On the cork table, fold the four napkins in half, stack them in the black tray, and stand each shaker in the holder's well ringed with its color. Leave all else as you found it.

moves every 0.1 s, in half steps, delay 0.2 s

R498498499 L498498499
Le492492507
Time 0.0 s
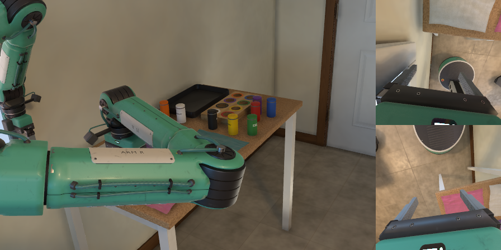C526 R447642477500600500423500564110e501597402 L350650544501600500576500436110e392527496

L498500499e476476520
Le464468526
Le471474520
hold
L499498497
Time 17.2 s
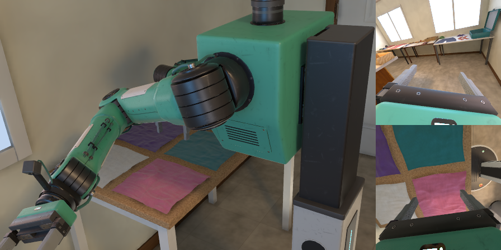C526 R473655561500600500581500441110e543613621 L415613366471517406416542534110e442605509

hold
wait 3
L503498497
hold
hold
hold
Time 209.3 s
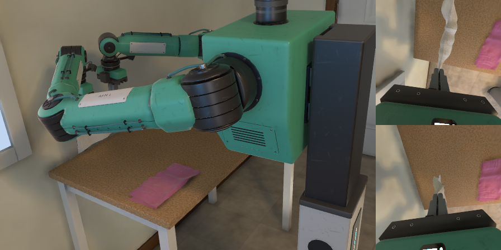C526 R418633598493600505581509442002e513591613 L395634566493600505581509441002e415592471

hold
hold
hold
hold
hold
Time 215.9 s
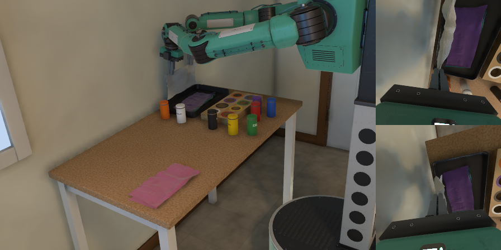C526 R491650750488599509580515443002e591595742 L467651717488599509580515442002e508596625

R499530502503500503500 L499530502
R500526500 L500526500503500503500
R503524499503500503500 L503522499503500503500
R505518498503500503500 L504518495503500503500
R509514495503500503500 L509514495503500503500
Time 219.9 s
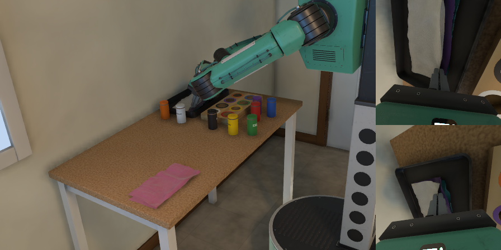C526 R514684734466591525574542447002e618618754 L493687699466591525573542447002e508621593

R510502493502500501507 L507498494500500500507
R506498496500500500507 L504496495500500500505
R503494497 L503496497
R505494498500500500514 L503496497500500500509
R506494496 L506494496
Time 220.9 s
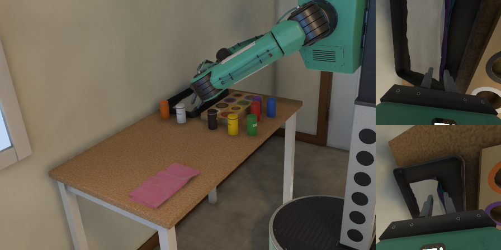C526 R516683732466591525574542447028e619618755 L495685698466591525573542447028e508621592

R506468496494500493500 L507470494496500494500
R507462494496500494500 L507464494495500496500
R507460494496500494500 L507460494495500496500
R509460495494500493503 L507460494494500493504
R510460493493500490500 L509458495492500490500
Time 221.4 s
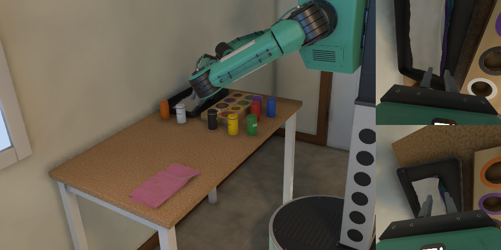C526 R517675731471593522576536446032e618614756 L496678696470593522575537445031e506618592

R513460491491500487500 L509454495491500487500
R514458489489500486500 L509454495491500485500
R514456489489500486503 L507452494489500486503
R517458488491500487500 L509452495489500486500
R516464490491500485500 L509458495489500486500
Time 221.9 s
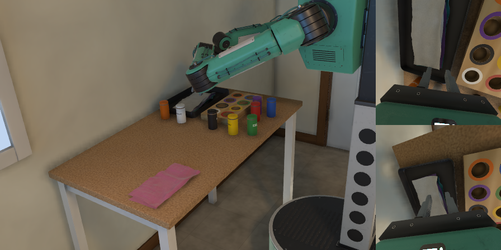C526 R521663729482598513579522443038e616609758 L498665695483598513579521442038e503612594

R513472491490500484500 L507468494489498486500
R510480493489500486500 L505478494491498487500
R506490496 L503488497495500491500
R503496497499500497503 L503494499497500497503
L503498499500500500500
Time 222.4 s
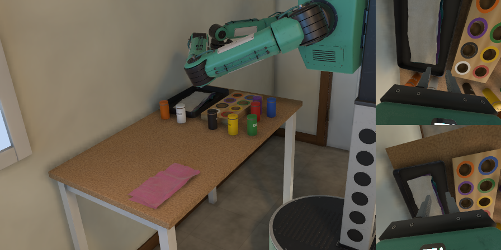C526 R523658727493600505581509442039e614606758 L499659694493600505581509441040e502608598

hold
hold
hold
B500502500
B500506500
B499513500
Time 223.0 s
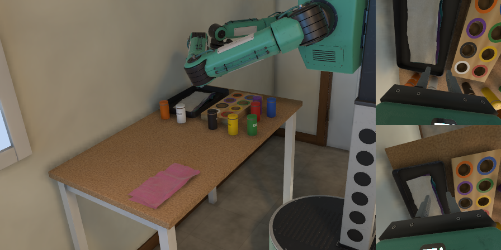C526 R523658727493600506581509442041e614606757 L499659694493600505581509442041e502608598

B498520500
B498526500
B497533500
B497539500
B496545500
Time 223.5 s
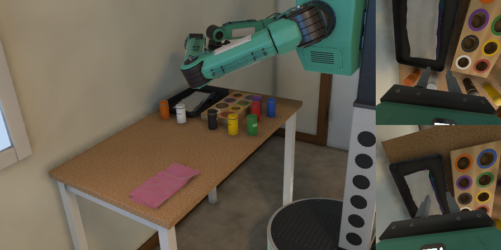C526 R518658719493600506581509442041e608606748 L494659686493600505581509442041e496608588

B496550500
B495556500
B495559500
B495563500
B495567500
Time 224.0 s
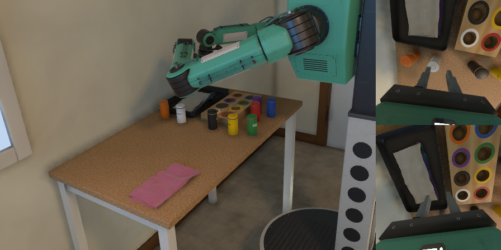C526 R503658694493600506581509442041e594606724 L479659661493600505581509442041e482608564

B495570500
B494571501
B494573501
B494573500
B494574500
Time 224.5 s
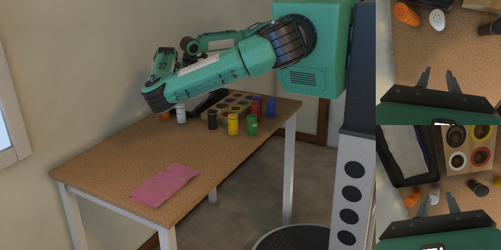C526 R485658665493600506581509442041e574606692 L461659632493600505581509442041e463608532

B494574500
B494572500
L503498499 B494570500
B495567500
B495565500
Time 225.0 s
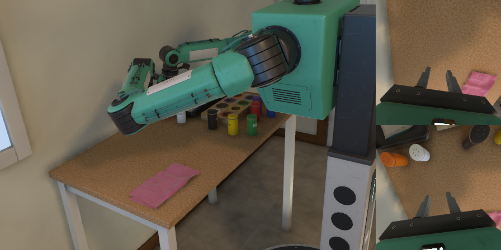C526 R463658628493600506581509442041e554606658 L439659595493600505581509442041e443608499

B495561500
B495557500
B496552500
B496548501
B497542500
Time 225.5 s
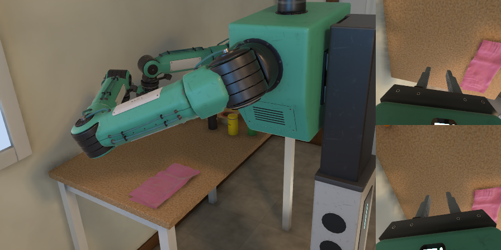C526 R448658603493600506581509442041e537606631 L424659570493600506581509442041e426608471

B497536500
B498529500
B498523500
B499516500
B499509500
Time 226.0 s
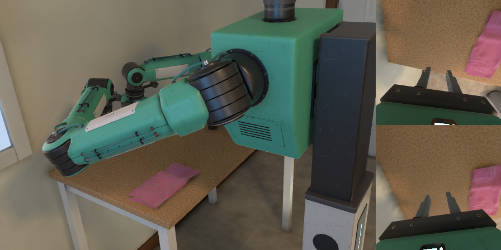C526 R437658585493600506581509442041e528606615 L413659552493600506581509442041e417608456

hold
hold
hold
hold
hold
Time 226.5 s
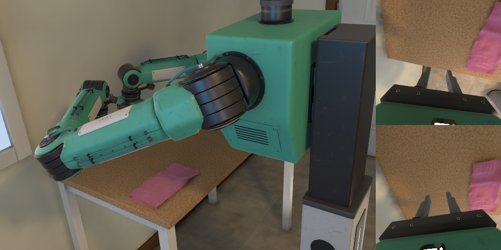C526 R436658583493600506581509442041e527606614 L412659550493600505581509442041e416608454

R508500493 L508500493500500500503
R518504489 L518504490498500499505
R532510483498500499500 L530510483499500497500
R542516475499500497500 L539514476499500497503
R552522467 L549520469
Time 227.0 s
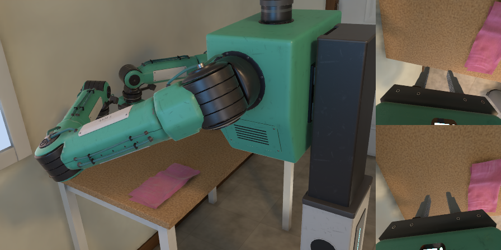C526 R438659581493600506581509442041e529608614 L414660549493600505581508442046e416610452

R560524459498500499503 L558524465499500497503
R569528454498500499500 L565528459497500497500
R573528454 L570528457
R577530451499500497500 L572530456
R578532449 L573532454499500497505
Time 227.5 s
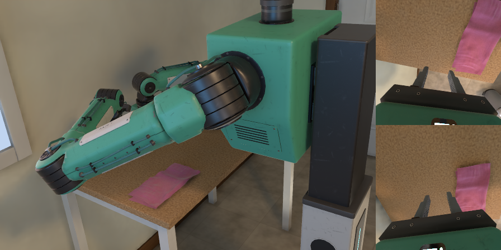C526 R453666572494600505581508442044e538614616 L429666540496600503581506442052e418616445

R578532449499500497500 L573532454
R574530452e530520501 L571530455497500497503
R570530452499500497500 L566528460
R563526458498500499503 L562526464499500497503
R557524462498500499500 L554522467499500497500e508514488
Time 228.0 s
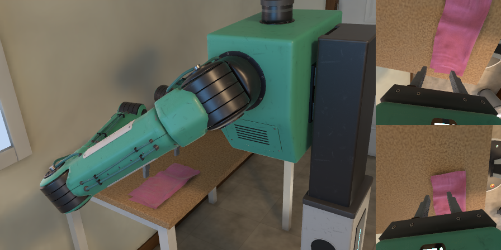C526 R473674559495600504581506442044e547621617 L448675528497600502581503442060e421623438

R546518470499500497500 L544518471497500497503
R533512480499500497500 L531512481
R522508486 L521508487
L511502494
R503500497
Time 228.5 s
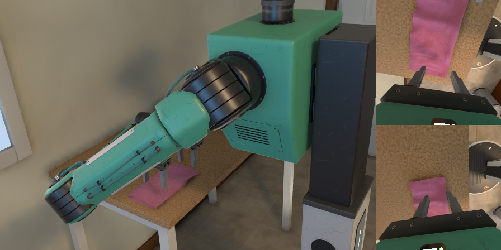C526 R485679551497600503581504442047e552625616 L459680521499600501581501442066e423627435

L501498498
hold
L501500498498500499500
L503510499499500497500
L504520500499500497500
R501502498 L504530500497500497500
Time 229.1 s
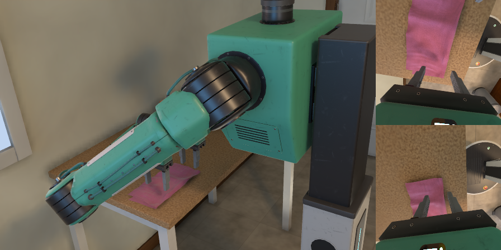C526 R486680551497600503581504442047e552625616 L460682521501600500581499442066e423627435

R502504496 L504536500497500497500
R503506497 L503534499497500497500
R503506497502500501500 L503528499498500495500
R503506499 L503518499497500497500
R503508497 L501514498
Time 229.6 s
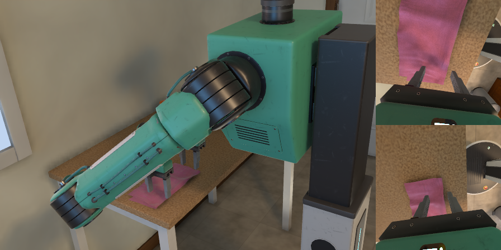C526 R486681550497600503581505442047e552626615 L461689521504600497581495442066e425630435

R503510497 L500510500
R503510497 L502506501
R503508497501500503500
R503510497
R503510497 L502500496
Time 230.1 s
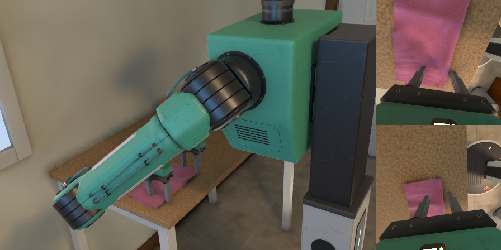C526 R487684550496600504581506442047e553627615 L461692521505600497581494442066e426631435

R502508496 L502500495500502500497
R501508498 L504500491
R501508498 L505500489
R503508497502500501500 L506500487
R503506497 L507500485500498500496
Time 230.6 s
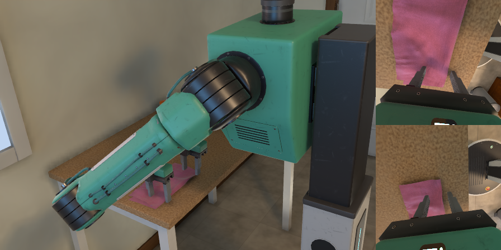C526 R487687549495600504581506442047e553628614 L461692519504600497581495441063e426631434

R503506497 L506500487
R502504496 L505500489
R501502498499500502500 L504500491
L503500493
R503500499502500501500
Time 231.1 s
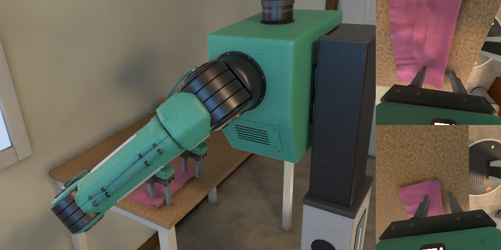C526 R487688549495600504581507442047e554629614 L462692517504600497581495442059e426631432

hold
hold
hold
R500502500 L501496498501500503496
R500508500 L501492498506500507491
R503508499 L503492497507500510500
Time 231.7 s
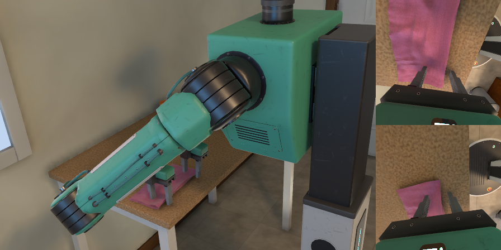C526 R487689549494600505581507442047e554629613 L462692516504600497581496442054e426631431

R503506497500500500497 L509496495508500510494
R503504499 L509498495507500510500
R503504499500500500493 L509498495506500507492
R500502500 L505500498
R497502501501500503495 L501502498501500503495
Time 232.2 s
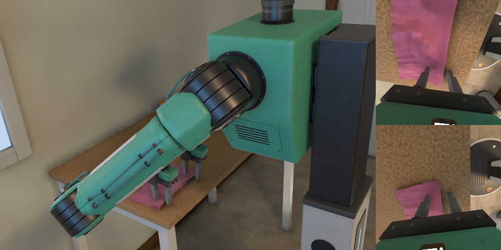C526 R487691549495600505581507442036e554630613 L463691516496600503581505442036e427631429

R497500503 L500502500501500503500
R499500502501500503495 L500500500501500503495
R497498501 L499500502
R497500501500500500495 L499500502502500501495
R497500503
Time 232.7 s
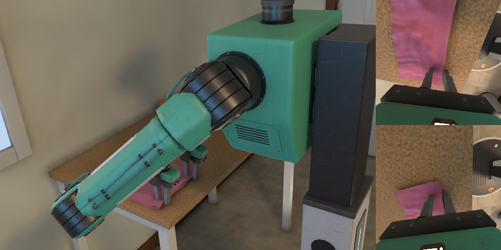C526 R486691549493600506581509442027e554630613 L463692516493600505581508442026e427632429

R499498502502500501495 L498498499502500501496
R499498502 L497498501
R497498501500500500493 L499498502500500500493
R497498503 L499498502
R497498503 L497500501500500500496
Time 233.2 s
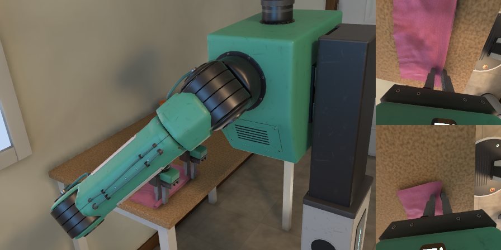C526 R486691550493600506581509442009e554630613 L463692516493600506581509442011e427632429

R497500503 L497500501
R497500503500500500491 L497498501499500502495
L497498501499500502495
R499498502 L499498502500500500500
hold
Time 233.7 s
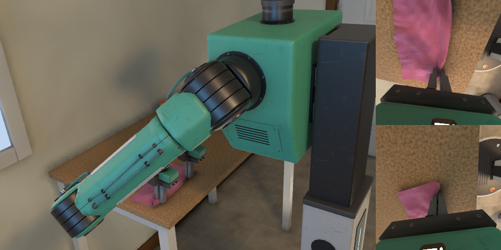C526 R484691551493600506581509442002e553629613 L462692517493600505581509442008e427631430

hold
L500500500
hold
hold
hold
R501496498 L501496498
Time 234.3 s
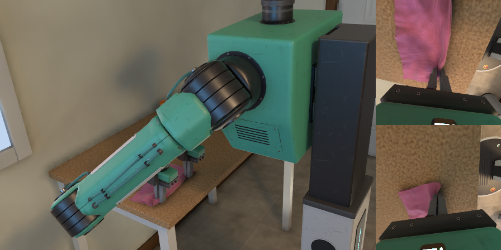C526 R484691551493600506581509442002e553629613 L461692517493600505581509442008e427631430

R500492500 L501492498
R500488500 L500488500
R499484502 L499484502
R497480501 L497480501
R497476503 L497476503
R494472504 L494472504
